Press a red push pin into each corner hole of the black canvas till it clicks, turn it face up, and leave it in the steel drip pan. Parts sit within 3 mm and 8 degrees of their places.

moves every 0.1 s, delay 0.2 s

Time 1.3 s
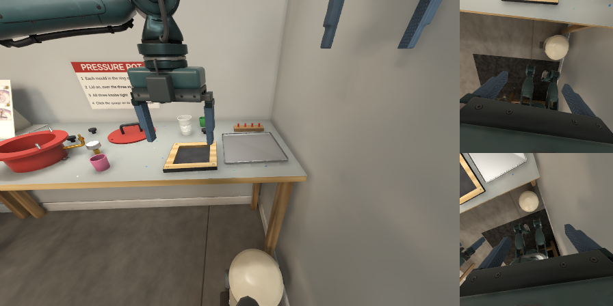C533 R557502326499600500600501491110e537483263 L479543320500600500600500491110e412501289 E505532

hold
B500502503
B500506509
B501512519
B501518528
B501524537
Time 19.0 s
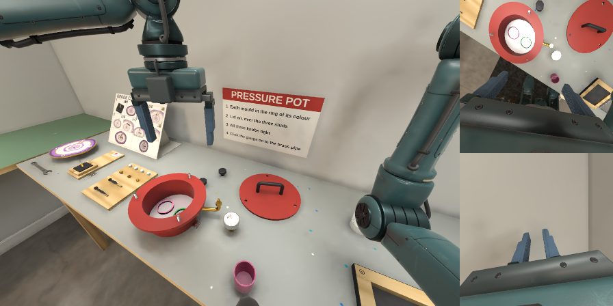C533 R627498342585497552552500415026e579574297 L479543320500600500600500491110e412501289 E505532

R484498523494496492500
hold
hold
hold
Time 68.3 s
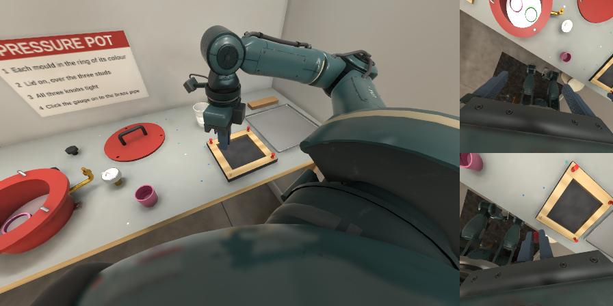C548 R500578324501600500531500595012e571541342 L418539274500600500574500567110e396495202 E458547

hold
hold
hold
hold
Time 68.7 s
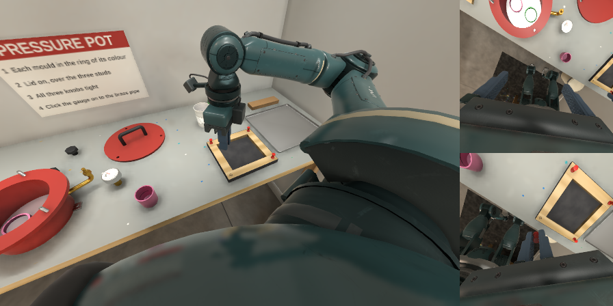C548 R500578324501600500531500595012e571541343 L418539274500600500574500567110e396495203 E458547

R506522503
R511545505
R511551505500500501500
R508547503
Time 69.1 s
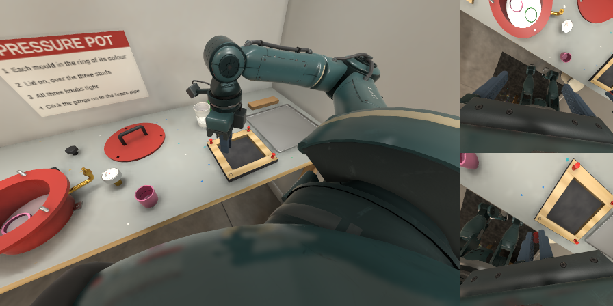C548 R502587325501600499531500595012e575544341 L418539274500600500574500567110e396495203 E458547

R505543502
R502537501
R501522501
hold
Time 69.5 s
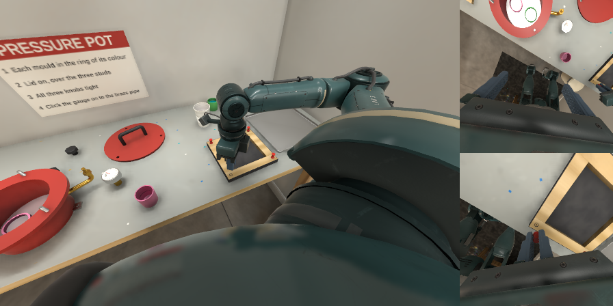C548 R505606326500600499531501595012e579549339 L418539274500600500574500567110e396495203 E458547

hold
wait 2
R500501500
R499504500
R498508500
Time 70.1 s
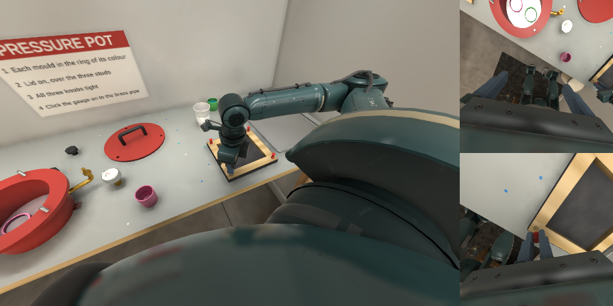C548 R505607326500600500531500595012e579550338 L418539274500600500574500567110e396495203 E458547

R498510500
R499510500
R500509500
R500507499
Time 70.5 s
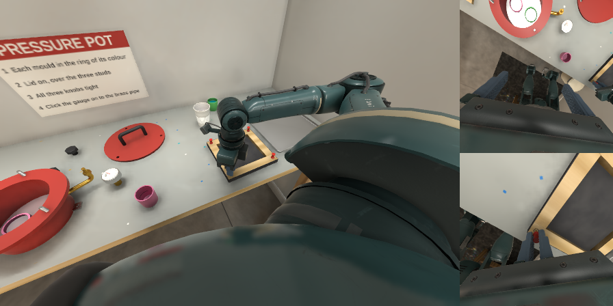C548 R504611326500600500531500595012e578551339 L418539274500600500574500567110e396495203 E458547

R500509500
R500510500
R500511500
R500512500
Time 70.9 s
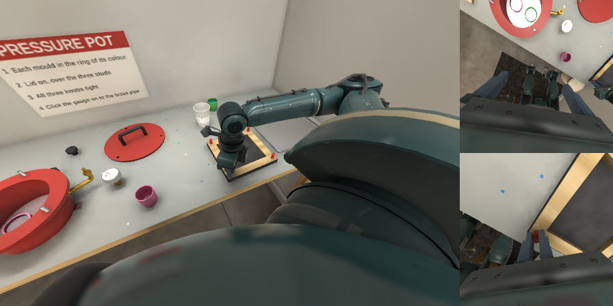C547 R504613327500600500531500595012e578551339 L418539274500600500574500567110e396495203 E458547

hold
hold
R500503500 L495502506501493497460
R501497500 L489505513503485493460
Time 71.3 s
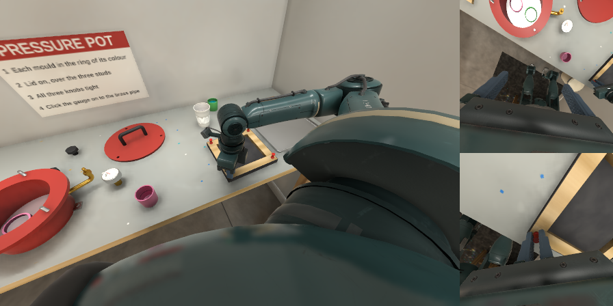C547 R504614327500600500531500595012e578552339 L418539274500600500574500567110e396495203 E458547

R500484500 L482508519503477489460
R499469499 L478509522503470485460
R496455498 L476510523502467482461e492513503
R493447497501498500500 L476511523501466481500
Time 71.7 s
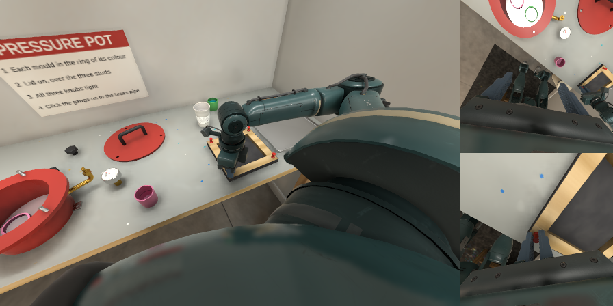C548 R504609326500600500531501595012e579550339 L413541280512599505554490584084e393500204 E458547

R489448495501493502500 L478511522498467481500
R486453493502488503500 L480511520496468480500
R483461491503484504500 L482510518494469479500
R480467490503481505500 L483509515492471478500
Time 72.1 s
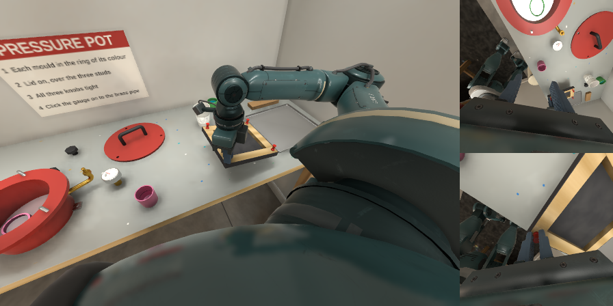C548 R501588324497600500524501597012e574545342 L403546289534593515503483599050e390506207 E458547

R477474488503479506500e477490508 L485509513489472477500e496515513
R475479487504478506500 L488509511488473476500e497513511
R473485486506477506500 L490508509486474476500
R471489485506477506500 L491508507484476476500
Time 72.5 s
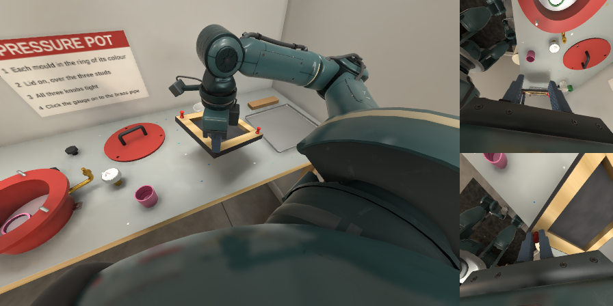C548 R493576320491600502499498600012e566542344 L397549295553582522462500592050e388512211 E458547

R470493483507477506500 L493508505483478475500
R469496483507477506500 L494508502481479475500
R468500482508477506500 L495508500480481474500
R467502482508478505500 L496508500479482474500
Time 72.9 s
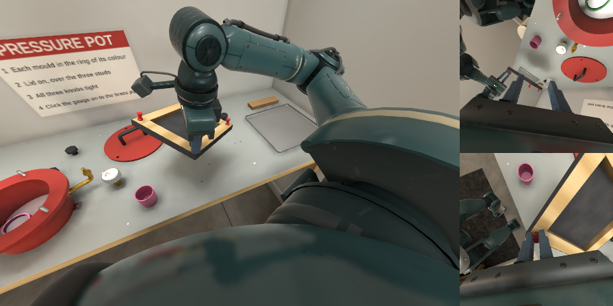C548 R480570313479598506462486591012e550541348 L393553298573562528438544565050e386521216 E458547

R467504481509478505500 L497508499477484474500
R466506481510478506500 L498507498477486474500e498516505
R466508481510478506500 L499506498481489478500e498512504
R467509481510479505500 L499504499486493484500
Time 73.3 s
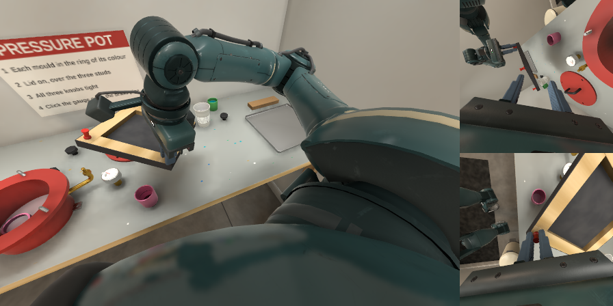C548 R465572305470595509435473571012e534542348 L391557298586541531450582528050e385529218 E458547

R472507484509482504500 L499502499492497491500
R479505488507487503500 L500500499497499497500
R489503493504493502500 L500500500
L500500500
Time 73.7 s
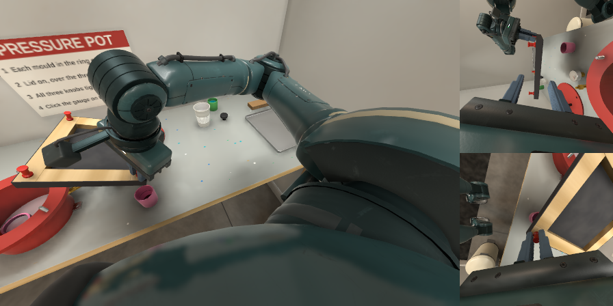C548 R452575297461592511420461545012e522543345 L391558298590528533467594508050e385532219 E458547

hold
hold
R500499500500500501500
L501501500499500500500
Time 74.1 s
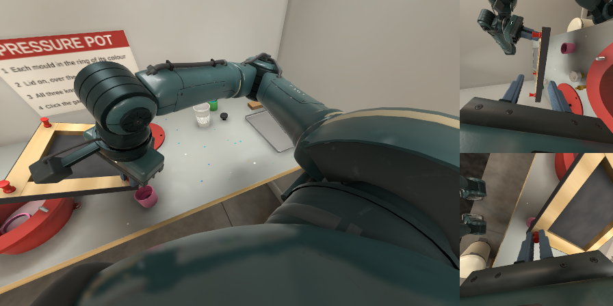C548 R451576296460591512419459541012e521543345 L390558298590529533467594508050e385532219 E458547

L504507500493498499500
L509513501488497498500
L517513504491498498500
L523512508496499499500
L523509508
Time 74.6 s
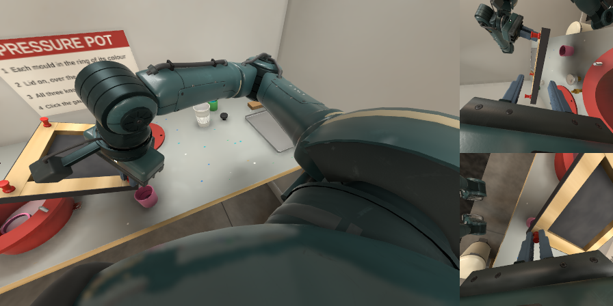C548 R451576296460591511419459541012e521543345 L392561298590530532468595499050e385532218 E458547

L518506506
L509503503
hold
L500500500
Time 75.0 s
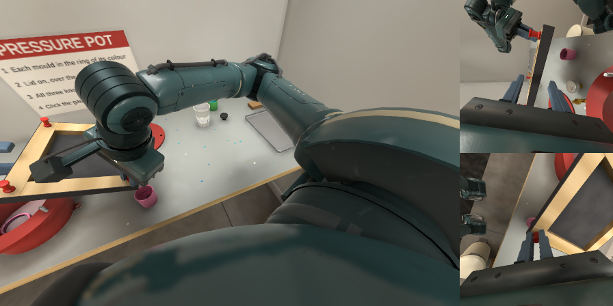C548 R451576296460591511419459541012e521543345 L402565301590531532469595495050e384531217 E458547

L500500500500500500462
hold
hold
hold
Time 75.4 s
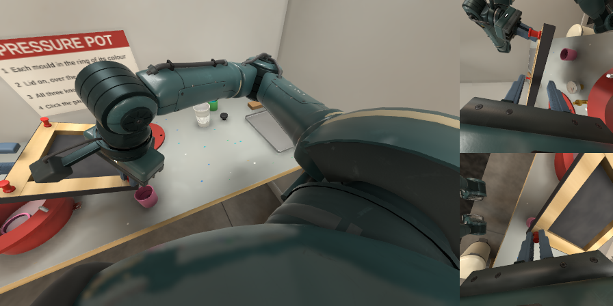C548 R451576296460591511419459541012e521543345 L402565301590531532469595495037e384531217 E458547

hold
hold
hold
hold
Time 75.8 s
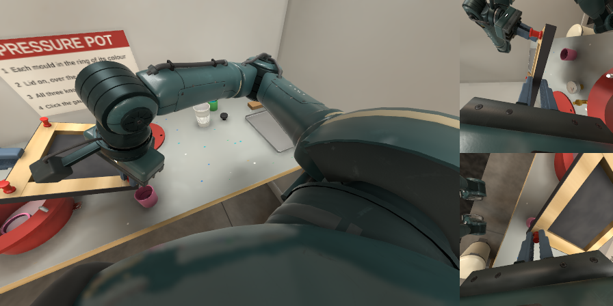C548 R451576296460591512419459541012e521543345 L402565301590531532469595495015e384531217 E458547

R500500500500500500518
hold
hold
hold
hold
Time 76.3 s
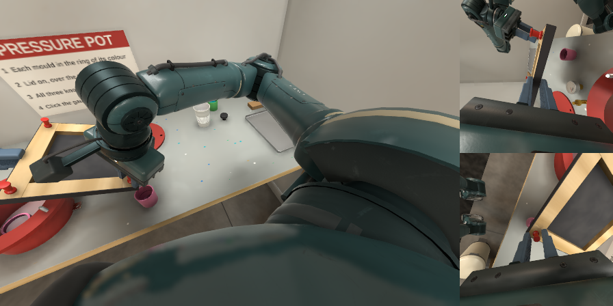C548 R450576296460591512419459541030e521543345 L402565301589531532468595495015e384531217 E458547

hold
R503493499
R509482498
R515471495499501499540e504480501 L500496503504500502500
R520465492498502496500e501474499 L499490509512500506500
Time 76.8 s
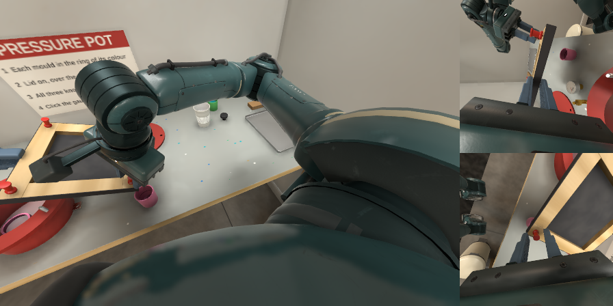C548 R451574296460591512419459541030e522541345 L402565301589531532469595495015e384531217 E458547

R520469491497502493500 L498483515520501511500
R516481491497502491500e495479496 L496478521526501516500
R511490492497502491500e497478496 L496475525530502520500
R509496493496502491500e499483497 L496476525530502521500
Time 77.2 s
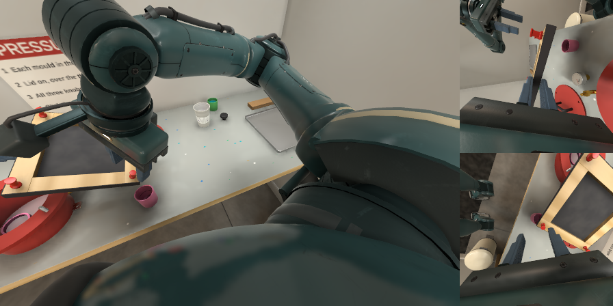C548 R459562293465593510418464544052e522533345 L402561305587534537460591510015e384530217 E458547

R508499494496502491500 L496479525529503522500
R507502494497503491500 L495481525529503523500
R506505493497502492500 L495485525528504524500e503493505
R505507493497502492500e494496497 L495490525527504525500
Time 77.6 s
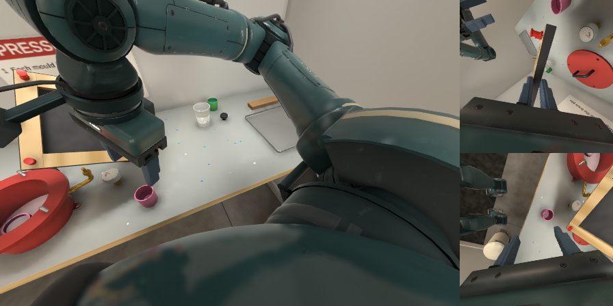C548 R463559290478597506415478548070e520527343 L400552315576541551436561547015e385526217 E458547

R505510493497502491500e494495497 L495494525526504526500
R504511493498503491500e494496498 L495498525525505527500
R503511494498502493500e495498498 L495503525524505528500
R502510496498501495500 L495508525523505528500
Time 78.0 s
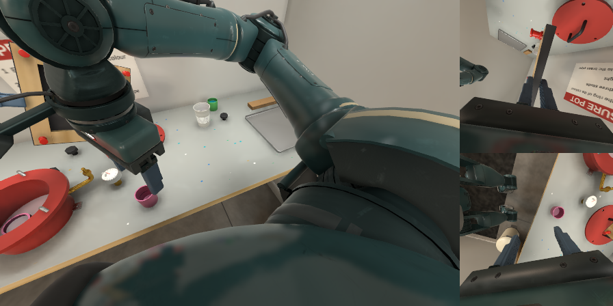C548 R465562287491600503415491551070e517525342 L397547326563544564425510566015e387524220 E458547

R502507497498501496500 L495512525522505529500
R501504498 L495517526521505530500
L495521526520505531500
L494525526519505532500
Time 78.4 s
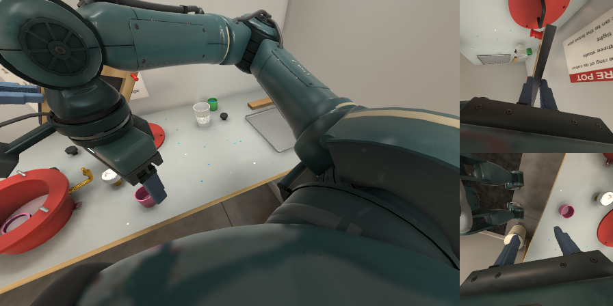C548 R467566285500600500416500554070e515526341 L395551339547544577441451564015e387528224 E458547

L494528526518504533500
L494531526517504533500
L496530523514503530500
L496525518510502524500
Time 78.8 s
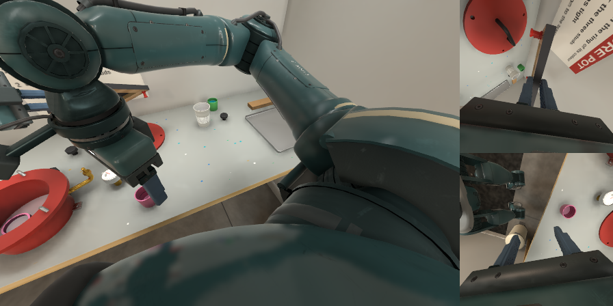C548 R467566285500600500416500554070e515526341 L393562350531541586479415548015e389538230 E458547

L497515511506502516500e505509507
L499506505503501507500
R500500500 L500501501
hold
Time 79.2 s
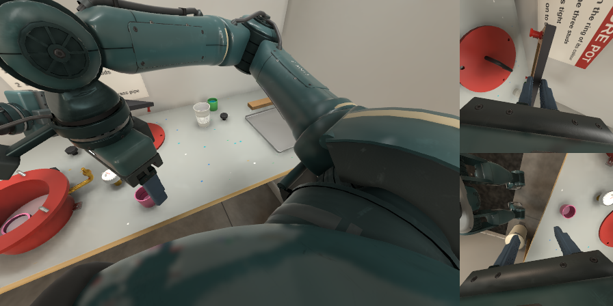C548 R467567285500600500416500554070e515526341 L391572357522538590508407537015e391543233 E458547

L500499499501500500500
hold
L500499500
B500500498
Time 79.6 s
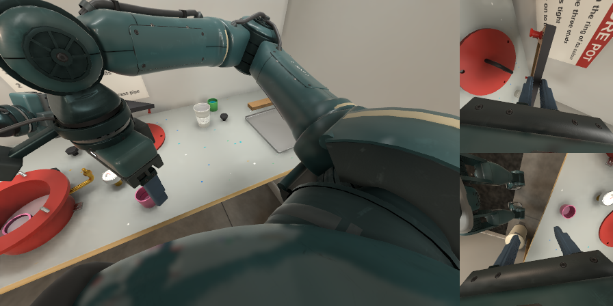C548 R466567285500600500416500554070e515526341 L391572357521537590509407536015e391543233 E458547

B500499491
B499498480
B497497469
B496496459
